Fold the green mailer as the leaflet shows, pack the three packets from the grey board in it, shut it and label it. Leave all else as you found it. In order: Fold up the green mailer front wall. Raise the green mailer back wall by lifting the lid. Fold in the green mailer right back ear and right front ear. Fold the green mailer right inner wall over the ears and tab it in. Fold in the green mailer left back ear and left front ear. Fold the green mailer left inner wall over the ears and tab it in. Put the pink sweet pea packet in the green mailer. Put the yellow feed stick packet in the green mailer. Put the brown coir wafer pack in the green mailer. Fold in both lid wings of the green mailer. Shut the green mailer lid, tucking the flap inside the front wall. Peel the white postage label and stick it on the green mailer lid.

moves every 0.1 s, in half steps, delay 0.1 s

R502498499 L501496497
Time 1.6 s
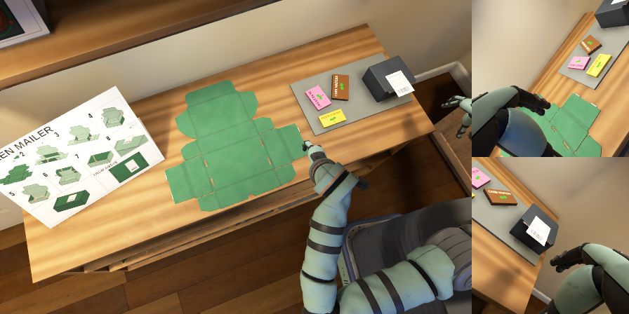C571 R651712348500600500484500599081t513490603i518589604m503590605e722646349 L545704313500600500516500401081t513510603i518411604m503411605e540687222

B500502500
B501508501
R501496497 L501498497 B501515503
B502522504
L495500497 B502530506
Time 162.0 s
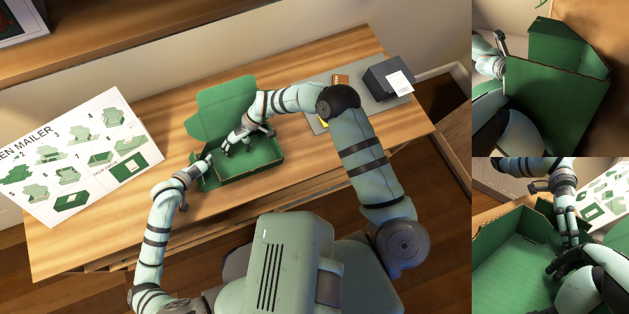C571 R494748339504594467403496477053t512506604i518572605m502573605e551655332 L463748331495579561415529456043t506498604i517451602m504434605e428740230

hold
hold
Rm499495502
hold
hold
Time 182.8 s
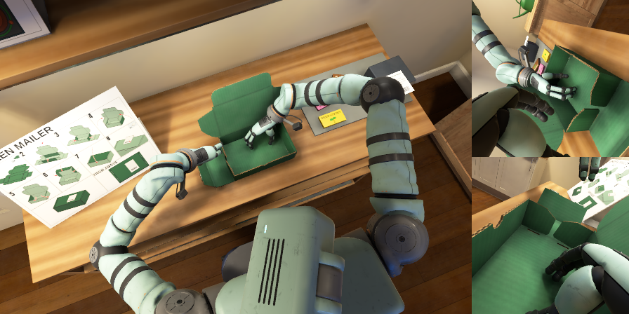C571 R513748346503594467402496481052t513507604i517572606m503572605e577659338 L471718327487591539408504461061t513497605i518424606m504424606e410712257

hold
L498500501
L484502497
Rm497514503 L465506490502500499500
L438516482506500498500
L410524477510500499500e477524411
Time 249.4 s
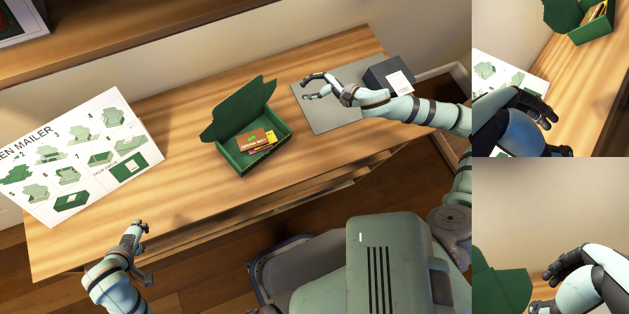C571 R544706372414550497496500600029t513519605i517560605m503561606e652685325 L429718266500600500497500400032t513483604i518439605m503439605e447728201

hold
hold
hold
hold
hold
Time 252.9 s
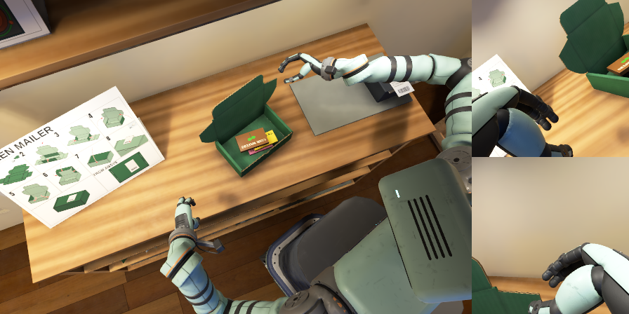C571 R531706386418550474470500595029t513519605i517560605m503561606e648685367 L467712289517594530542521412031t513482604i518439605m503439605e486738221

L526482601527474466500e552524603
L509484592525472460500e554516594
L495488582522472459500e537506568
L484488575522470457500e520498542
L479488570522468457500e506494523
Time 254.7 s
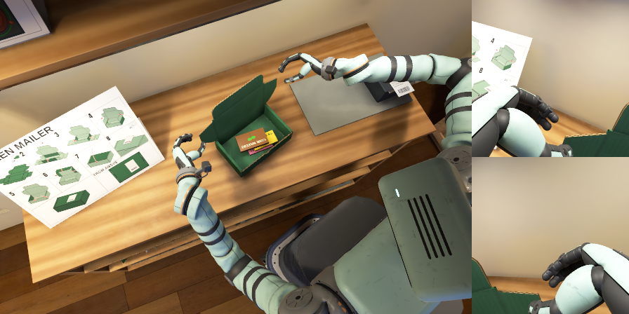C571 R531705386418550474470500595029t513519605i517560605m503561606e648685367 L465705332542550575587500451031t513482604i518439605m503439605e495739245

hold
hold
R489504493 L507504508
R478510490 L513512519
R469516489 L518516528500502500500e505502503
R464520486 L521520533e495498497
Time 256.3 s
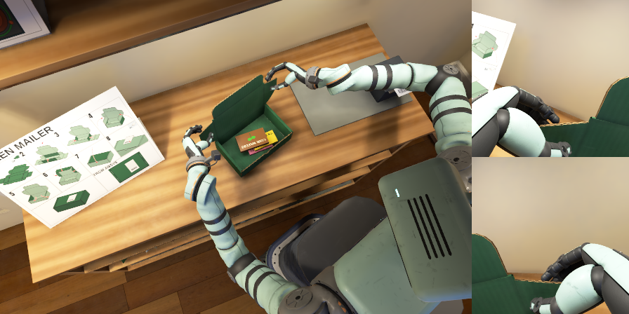C571 R521712382418550474470500595019t513524605i517555606m504555606e638694368 L470712342544550575586500450022t513478604i518443606m503444606e497740247

Rt500505500i500494500m500494500 Li500507500m500506500
Rt500505500i500494500m500493500 Lt500496500i500507500m500506500
Rt500505500i500494500m500493500 Lt500496500i499507499m500506499
Rt500505500i500494500m500493499 Lt500496500i499507499m500506499
Rt500502500m500498499 Lt500496500i500506500m500506500
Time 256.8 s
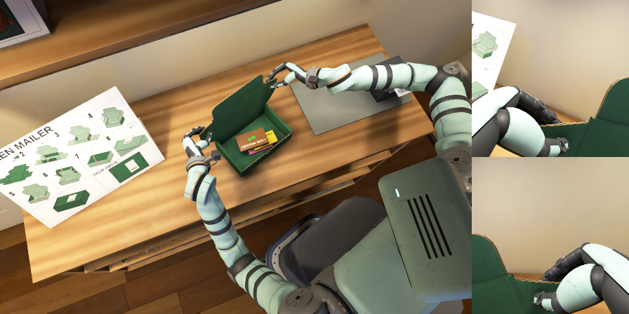C571 R521712382418550474470500595004t513530605i518546606m503546606e638694368 L470712342544550575586500450007t513473604i518453606m503453605e497740247

Rt500505498i500497498m500498498 Lt500496500i500504500m501500500
Rt501510496i500496497m500497498 Lt500495500
Rt501512495i500495497m500496498 Lt500497499i500503499m500502499
Lt500492497i500505498m500504499
Rm501495498 Lt501488495i499507497m500505498
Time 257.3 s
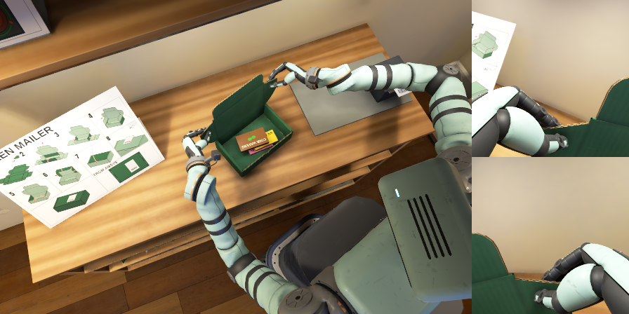C571 R521712382418550474469500595000t513532604i518544605m503545606e638694368 L470712342544550575586500450002t513471605i518458606m503455605e497739247

Rt501510497 Li499505498
Lm500502499
Lt501489496
hold
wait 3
Re496530493
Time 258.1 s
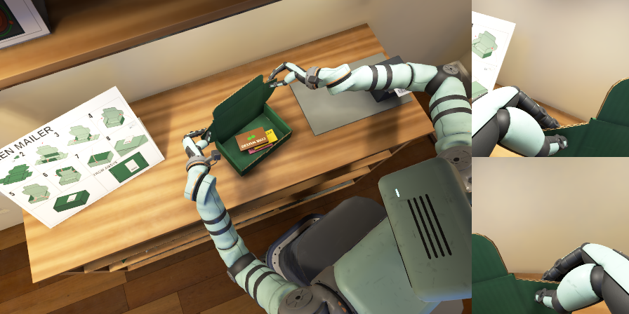C571 R521712382418550474470500595000t513533604i518544605m504545606e638694368 L470712342544550575586500449000t513471604i517460605m503458604e497739247

Re490562482
R501498497m500494497e486576475
Re479580469
R499496498e471582463
Re465578457
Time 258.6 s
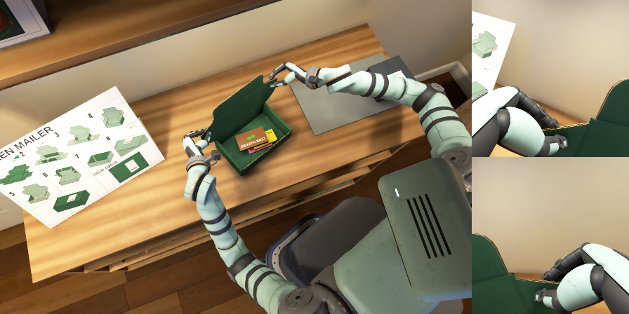C571 R521712382418550473469500595000t513533604i518544605m504545606e634714361 L470712342544550575586500449000t513471604i517460605m503458604e497740247

R501498497e472554467
Re487522487
hold
Lt501488496i500502498
hold
L499498498
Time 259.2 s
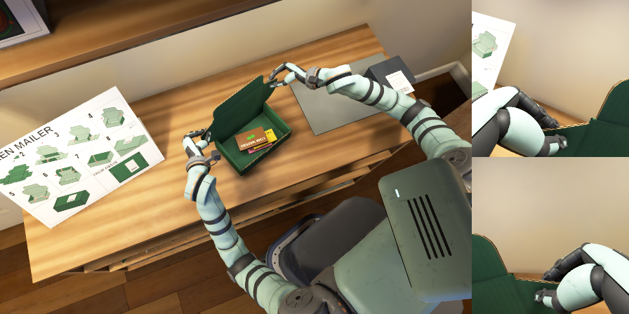C571 R521712382418550474469500595000t513532604i518544605m504545606e631721357 L470712342544550575586500449000t513471604i517460605m503458604e497740247

R501500497e499496496 L499500498e501494496
Rt502510496e501490489 Le507486489
Re501484485 Le513478487
Re503478482 Le516472484
Re502476480 Le518470484
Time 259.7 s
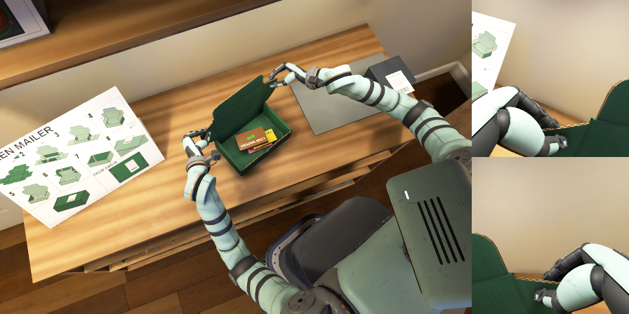C571 R521712382418550474469500595000t514532604i518544605m504545606e632717354 L470712342544550575586500449000t513471604i517460605m503458604e499735244

R501498497e500474481 Le516468484
Re501476485 L501498497e513472487
R500496500e498480488 Le510478492
R500496500e498488492 L499496498
L499496498
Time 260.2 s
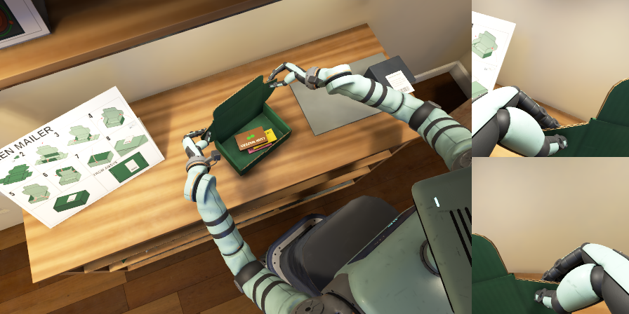C571 R521712382418550473469500595000t513532604i518544605m504545606e632712350 L470712342544550575586500449000t513471604i517460605m503458604e503728241

hold
hold
hold
hold
R503496495500502500500 L503496495501494502500
R506494492500508500500 L506496492501490502500e503504491
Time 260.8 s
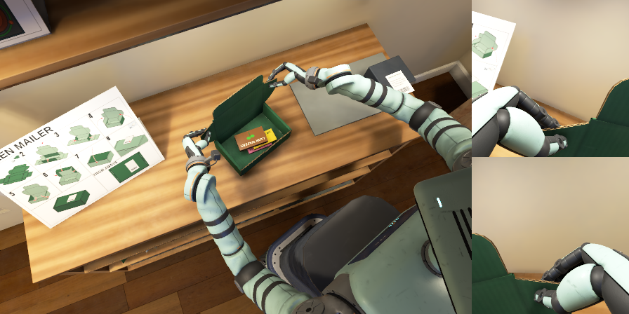C571 R521712382418550474470500595000t513532604i518543605m504545606e632712350 L470712342543550575587500450000t513471604i517460605m503458604e503729241

R508494487500516500500 L509496489500484500500e501506485
R509494482500522500500 L514494485500478500500e513508487
R509496476500528500500 L520494483500472500500e527512491
R510496472500534500500i499497499m500493496 L524496484500466500500e537514496
R507496468500538500500 L527498487500462500500e539514502
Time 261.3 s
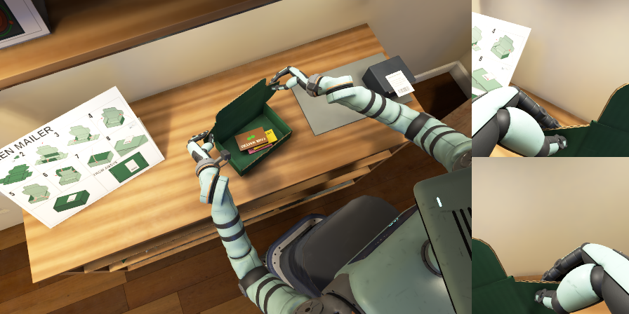C571 R523712379414550491489500599000t513533604i518543605m504546606e628722340 L473712339527550582595500469000t512471604i517460605m503457605e509732238

R502496466500540500500 L530498490501460502500e538510507
R497498465501542502500t504509497i500495498m500490495 L534498493501460502500t503489497i500502499m500504498e536506514
R493498465501542502500 L535498497500460500500e532502521
R491500465500540500500t505507498e440514452 L532498502500460500500i500505498e528498527
R488500468500536500500e444504464 L531500505500464500500e523494532
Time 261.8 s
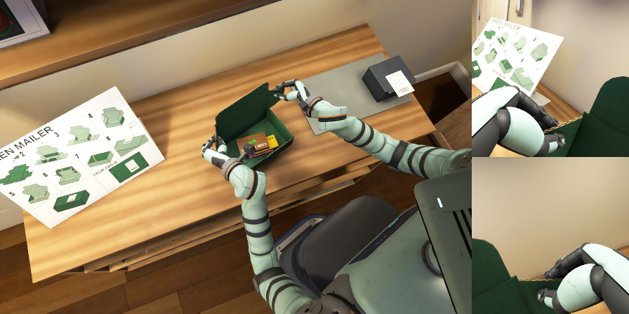C571 R524712372417550524528500596000t511535603i518545605m504548606e614731323 L480712336493550586600501507000t513468604i518457606m503457604e518733241

R485500473500530500500e446502463 L530500507500470500500e516492530
R484500476500524500500e451500465 L526500508500476500500e511492528
R484500482500514500500e468498479 L522500510e507494521
R487500487 L516500510
Rm500494497
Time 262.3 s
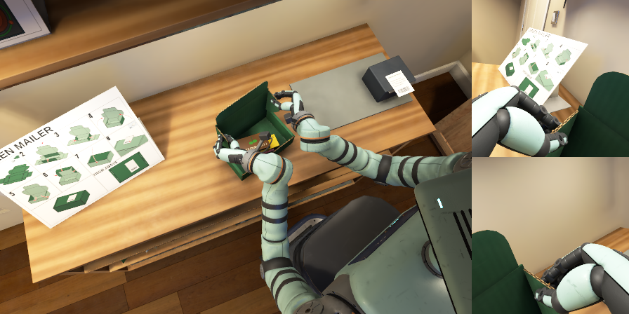C571 R522712368425550543550499587000t515533604i519546606m504544605e605731315 L484712337474550583595501530000t515469604i519455606m503458604e521732246

L510500505499502498500
Lt498491497m501502499
hold
R494500494
R501506485 L513504496
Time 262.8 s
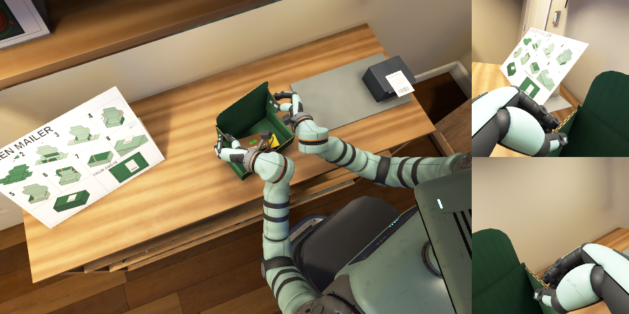C571 R522712367425550544550499587000t515533604i519547606m504545605e604731315 L484712337473550582595501531000t515468604i519455606m504457604e521732247

R509512476 L523512486500504500500
R514518470 L527520479
R517524469t499508497 L526526477
R518532471499496503500e538512488 L524532477502504499500e502512460
R517538475502496506500 L522538478504502501500e497512453
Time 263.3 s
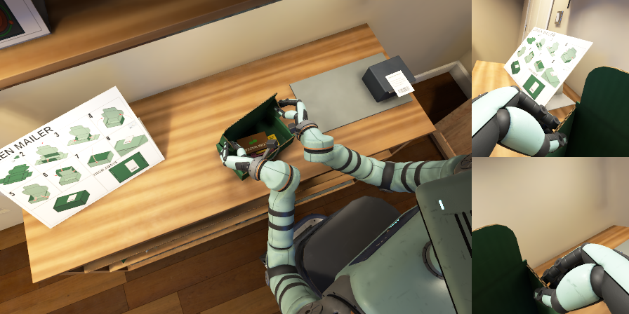C571 R527716361424549544550499587000t515534604i519547606m504545605e612734310 L489716331473549583595501530000t514469604i519455606m504458604e524735238

R516544478504498507500i498491496 L519544481507502502500
R515546481505498509500 L517544482511504503500
R513544483504498511500 L514542485511504503500
R510542484503498510500 L511540488509502501500
R505536490504498507500e528502503 L508534493507502502500
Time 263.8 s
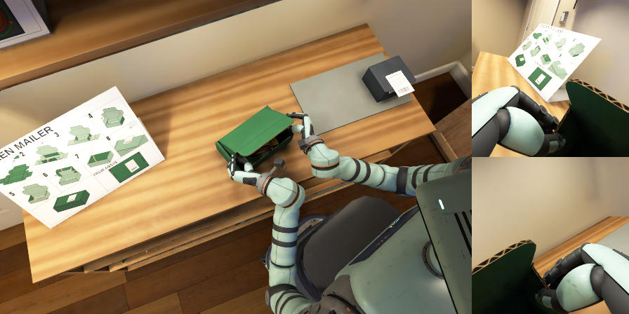C571 R532727356420540546550500587000t514532604i517545605m504544605e624737308 L493727325473540588596501530000t513469604i519456606m504458604e524738225

R502528493504498505500 L507526496505502503500
R501518496 L504516499
R499508498499498503500t499510497i500494499m500495498 L503508501502500499500
Li498507497e492498501
hold
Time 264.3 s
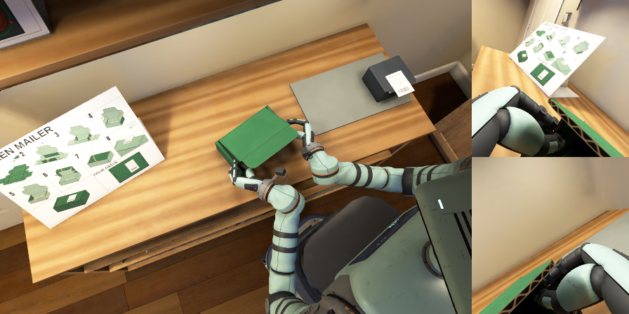C571 R533732355419535547550500587000t514532604i517545605m504544605e627737308 L494732324472535589595500530000t513469604i519457606m504458604e523738222

hold
hold
Rt500505499i500497499m500497499 Lt501495498i500503499m500501500
Rt500501500i500501500m500501500 Lt501500500i501500500m500500501
Rt500499500 Lt500501500i500499500m500499500
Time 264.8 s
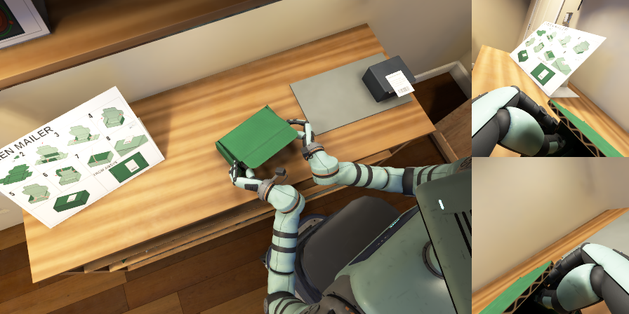C571 R533732355419535546550500587002t514531605i518546606m504545605e627737308 L494732324472535589595500530001t513471604i518457606m504458604e523738222

Rt500499500i500502500m500502500 Lt500501500i500498501m500498500
R499502498499498498500t500498500i500502500m500502500 Lt500502500i500497501m500497500
Rt500497500i500502500m500503500 Lt500502499i500496500m500496500
Rt500491500i500510499m500511500 Lt500508500i500487500m500489501
Rt499492500i499511499m500513500 Lt500508500i500484498m500483501
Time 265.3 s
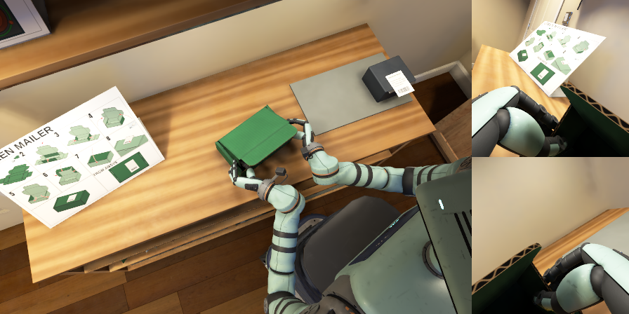C571 R532732355419536546549500587009t514528605i518551606m504547604e627737308 L494732324472535589596500530008t513474604i517451607m504455603e523738222

R500500500i500508499m500515500 Lt500505500i500485495m499483501
Ri500502500m499511500 Lt500501500i500494498m499486501
Rm500502500 Li500501500m499496501
Rm500497501 Li500504502m500503501
Rm500495501
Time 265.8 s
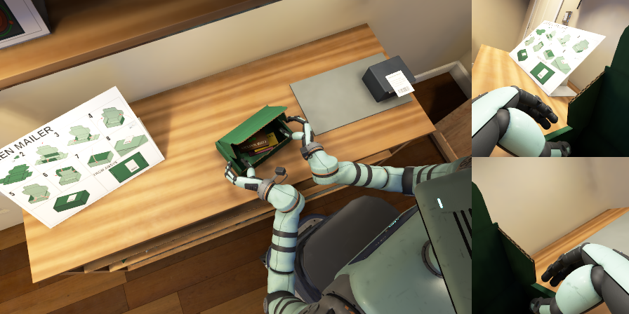C571 R532733355419536546549500587025t513522605i518557605m504560605e627737308 L494733325472536589596500529026t513478604i517441605m503439605e522738222

Lm500504500
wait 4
L502496499
hold
hold
R510492492 L505492490
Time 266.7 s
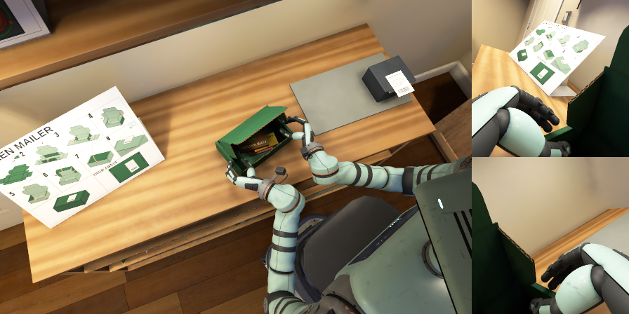C571 R532733355419536546549500587023t513522605i518557605m503557605e627737308 L494733325472536589596500529023t513478604i517443605m503442605e523738222

R519486487 L508486479
R528478482 L510478467
R533474479 L513474462
R530476482e519504475 L510478467
R521484487e512504473 L507484477
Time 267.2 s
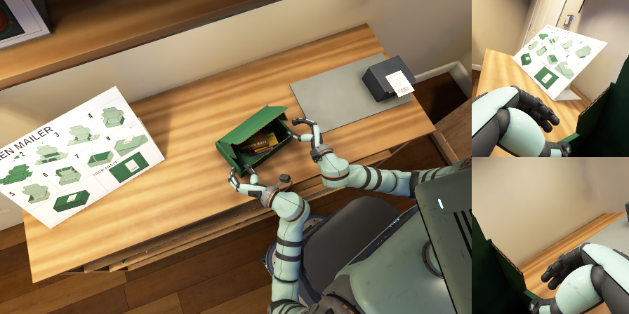C571 R540727351419536545549500587023t513522605i518557605m503557605e632738303 L497727316473536589596500529023t513478604i517443605m503442605e525738216

R511490494e505502484 L505490488
hold
hold
R501498497
R501498497502498499500t500497500i500502500m500503500 L502496499499502503500t500498500i500503500m500503500
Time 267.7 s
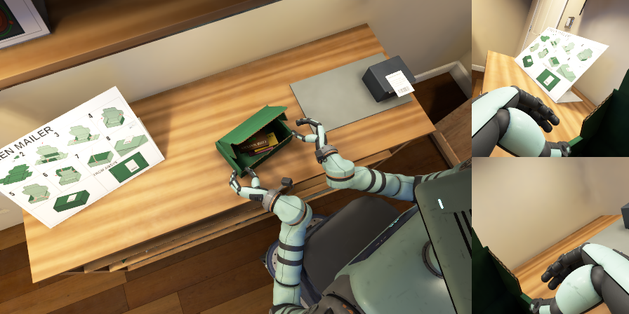C571 R541727351419536546549500587023t513522605i518557605m503557605e633738301 L497727316472536589596500529023t513478604i517443605m503442605e526738215

R501496504504492494500t500492500i500508500m500508500e509498508 L507488502494504506500t500496500i500506500m500505500
R502492512508482487500t500487500i500513500m500513500e518496515 L514480510489508512500t500496500m500505500
R502490520512472479500t500484500i500516500m500516500e533488550 L521466520480514523500t500496500i500506500m500505500
R503488528516462472500 L528454529471518535500t500496500i500506500m500505500
R504486530519458469500 L534448533468520538500t500496500i500506500m500505500e466490551
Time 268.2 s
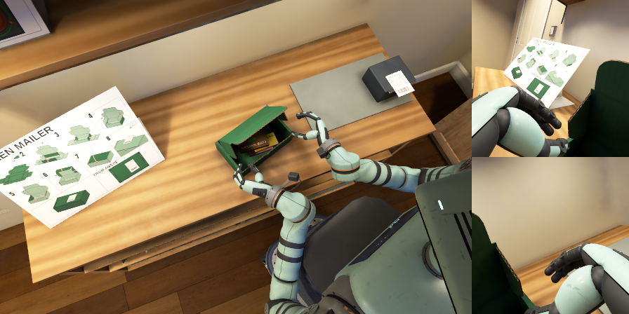C571 R541726356417547529523482596057t513505605i518574605m503574605e640735313 L502719321474547584596525515010t513473604i517451606m503450605e522738221

R504486530519458469500 L536446533468522538500t500496500i500506500m500505500e464486556
R501486529520458466500 L535446531467522540500t500496500i500506500m500505500e467484559
R500484527520458466500 L535446531467522540500t500496500m500506500e472482562
R500484527519458469500 L536446533468522538500t500496500e475476565
R500486527519458469500 L536446533468522538500t500496500e477472566
